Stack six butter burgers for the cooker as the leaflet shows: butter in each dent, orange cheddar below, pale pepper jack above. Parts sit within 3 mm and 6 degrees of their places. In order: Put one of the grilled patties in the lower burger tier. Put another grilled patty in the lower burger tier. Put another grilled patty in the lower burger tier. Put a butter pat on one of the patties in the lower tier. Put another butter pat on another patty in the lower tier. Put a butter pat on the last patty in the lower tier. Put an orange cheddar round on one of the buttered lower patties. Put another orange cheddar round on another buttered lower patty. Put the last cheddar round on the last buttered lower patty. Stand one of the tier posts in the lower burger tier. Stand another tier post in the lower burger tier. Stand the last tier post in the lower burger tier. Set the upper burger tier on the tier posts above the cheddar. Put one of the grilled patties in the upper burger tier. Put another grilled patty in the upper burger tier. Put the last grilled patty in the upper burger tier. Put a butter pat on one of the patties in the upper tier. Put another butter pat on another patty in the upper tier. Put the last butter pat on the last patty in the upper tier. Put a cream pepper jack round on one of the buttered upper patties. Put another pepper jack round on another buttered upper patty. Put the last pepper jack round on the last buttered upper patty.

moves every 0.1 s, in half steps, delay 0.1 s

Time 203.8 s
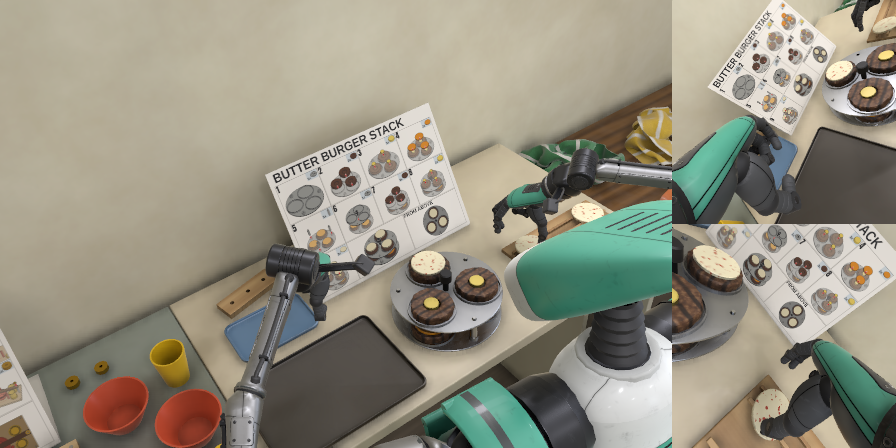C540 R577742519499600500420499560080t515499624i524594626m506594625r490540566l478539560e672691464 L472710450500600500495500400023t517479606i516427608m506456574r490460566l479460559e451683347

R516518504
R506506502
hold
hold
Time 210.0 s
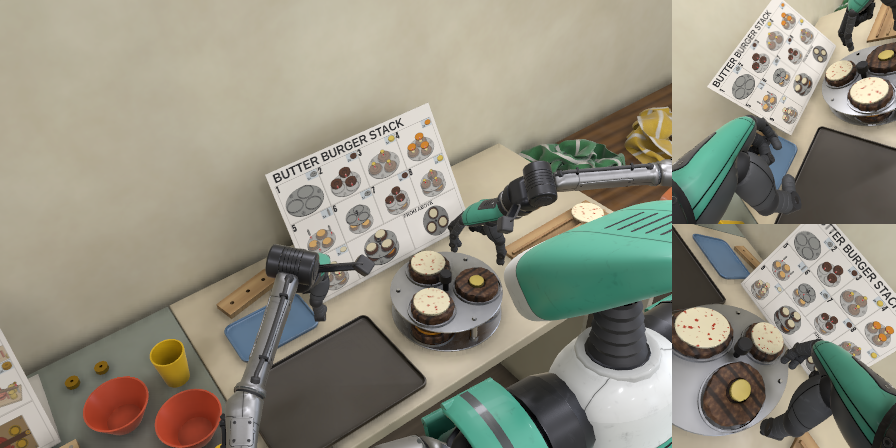C540 R551730498500600500418500557080t515499624i524594625m506594625r490540566l479539560e656684474 L472710450501600500495500400023t517479606i516427608m506456574r490460566l479460559e450684347

R591516563500504500500e565520460
R593514562e559516458
R594516560e552518459
R592516561501502498500
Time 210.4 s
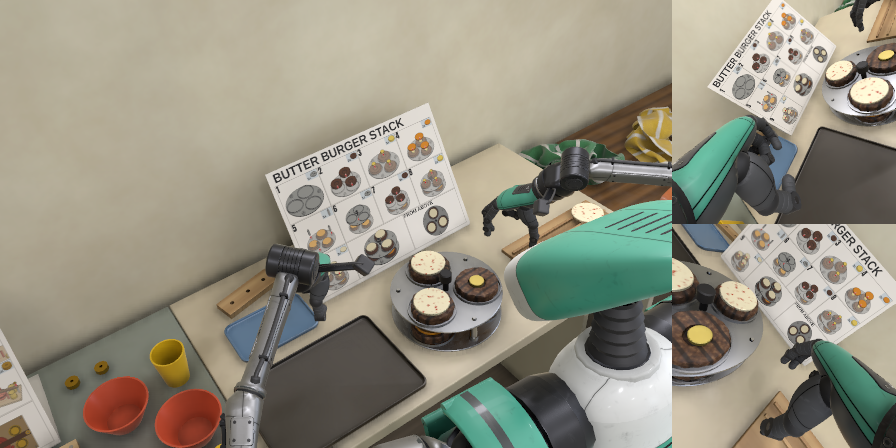C540 R570734511499600500419499558080t515499624i524594625m506594625r490540566l479539560e669688465 L472710450500600500495500400023t517479606i516427608m506456574r490460566l479460559e451683347

R592516561
R592514561501502498500
R592516559500504500500
R592514559
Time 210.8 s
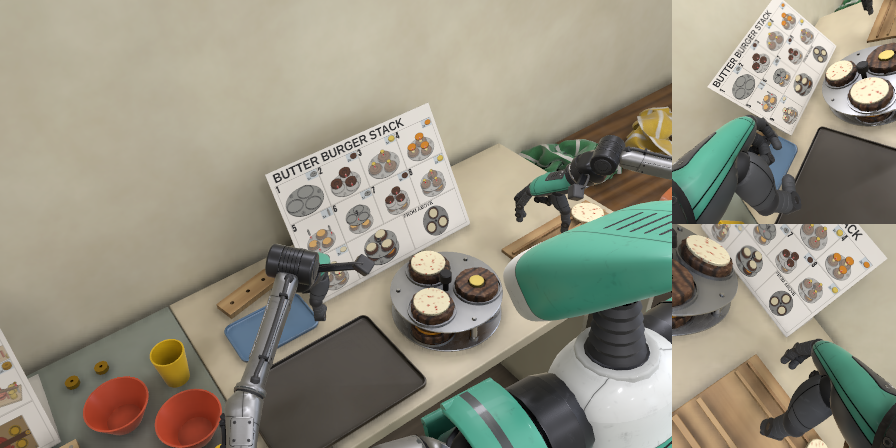C540 R592738526500600500420500560080t515499624i524594625m506594625r490540566l479539560e676691459 L472710450500600500495500400023t517479606i516427608m506456574r490460566l479460559e450684347

R592514561
R592516561501502498500
R589520557
R580522552
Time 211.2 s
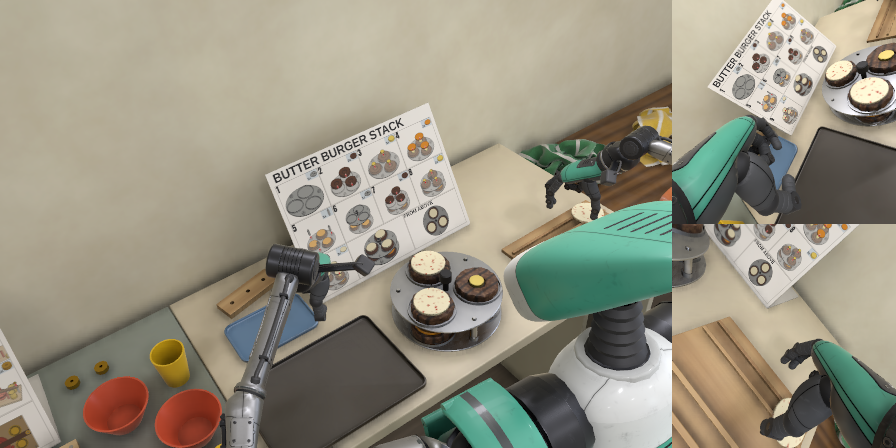C540 R609741537500600500421500561080t515499624i524594625m506594625r490540566l479539560e678692456 L472710450500600500495500400023t517479606i516427608m506456574r490460566l479460559e450684347

R558524538500502500500
R534526523
R513516510
R504506502
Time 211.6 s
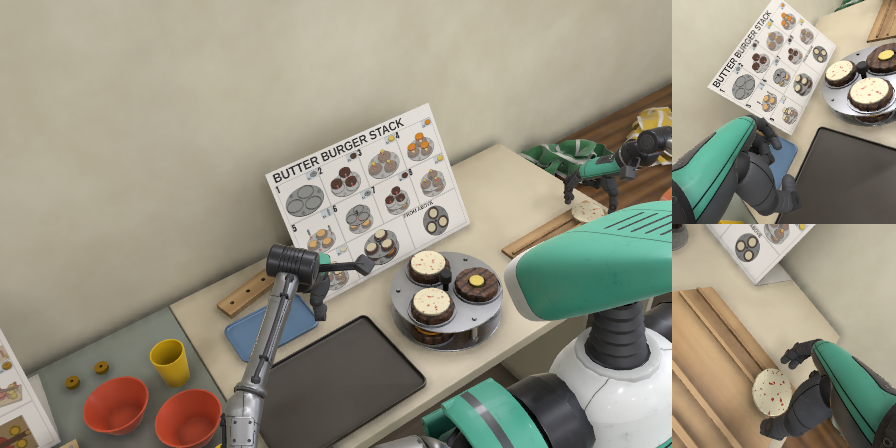C540 R617746543500600500421500561080t515499624i524594625m506594625r490540566l479539560e678693457 L472710450500600500495500400023t517479606i516427608m506456574r490460566l479460559e450684347

hold
hold
R497510501t500504500i500497500m500497500
R497520503t500506500i500495500m500495500
R497524503t499506500i500495500
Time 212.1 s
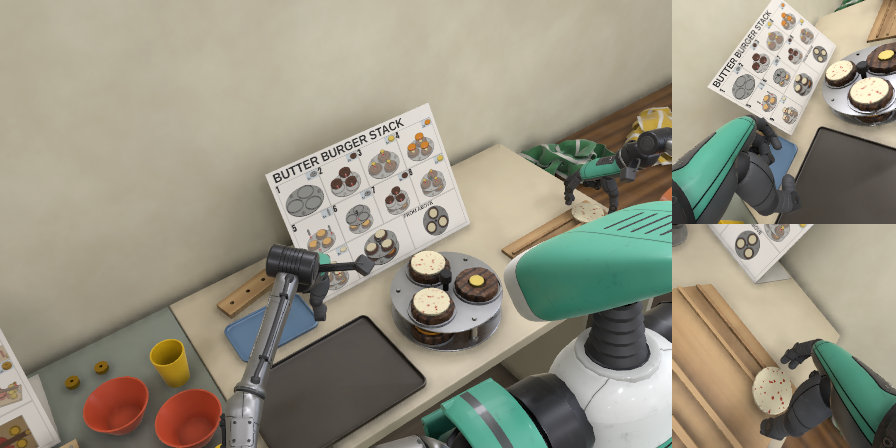C540 R617747543500600500421500561076t516501624i524592625m506592625r490540566l479539560e678693457 L472710450500600500495500400023t517479606i516427608m506456574r490460566l479460559e450684347

R499522502t499506500i500495500m500495500
R500514500t500506500i500495500m500495500
Rt500505500i500495500m500495500
Rt500503500i500499500m500499500
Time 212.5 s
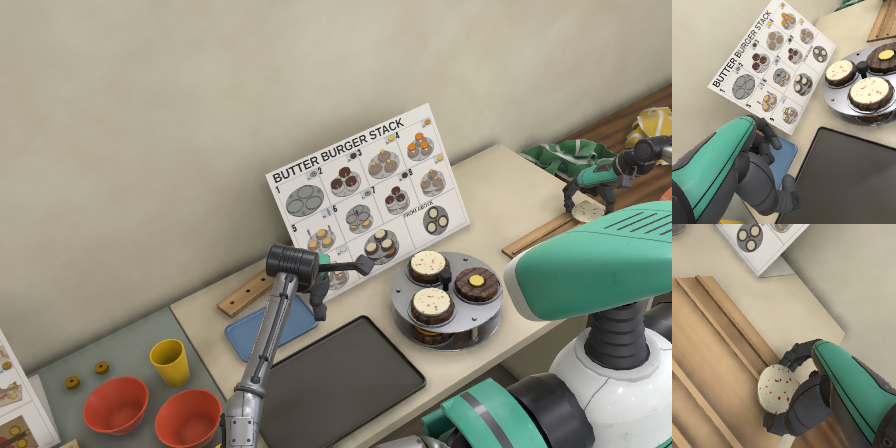C540 R617751544500600500421500561065t515507624i524586625m506587626r490540566l479539560e677694457 L472710450500600500495500400023t517479606i516427608m506456574r490460566l479460559e450684347

Rt500505500i500499500m500499499r500501498l500500498
Rr500500497
Rt500506500i500497500m500497500l500500497
Rr500500497
hold
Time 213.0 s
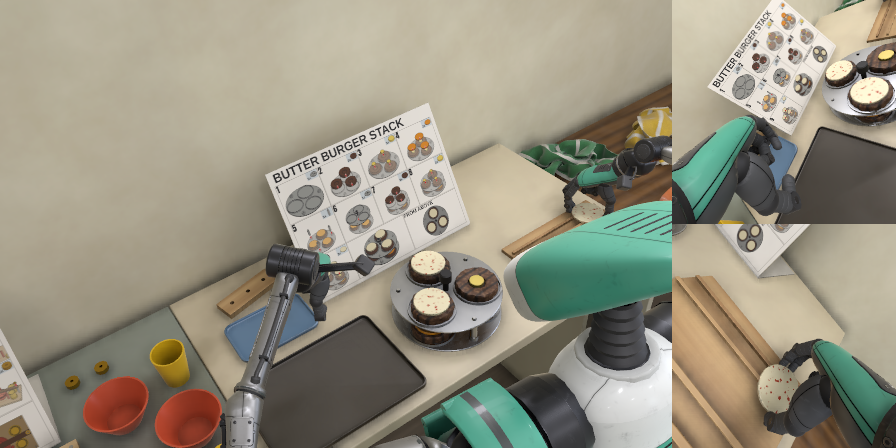C540 R617751544500600500421500561064t515508624i524586625m506587625r491540563l479539557e677694457 L472710450500600500495500400023t517479606i516427608m506456574r490460566l479460559e450684347

Rl500501498
hold
R500498500
R500492500
R497482497
R484472487500502500500
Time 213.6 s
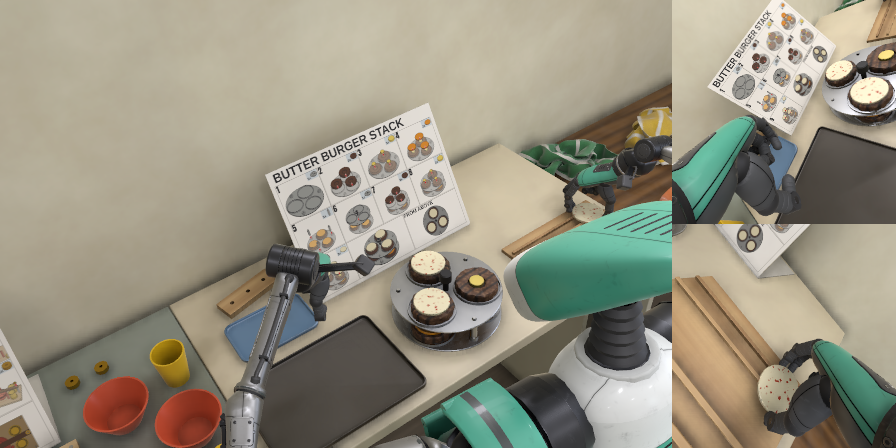C540 R617750544500600500421500561063t515508624i524586625m506586625r491540561l479540555e677694457 L472710450500600500495500400023t517479606i516427608m506456574r490460566l479460559e450684347

R466468472500504500500
R445470455500506500500
R429474442500508500500
R422478434500508500500
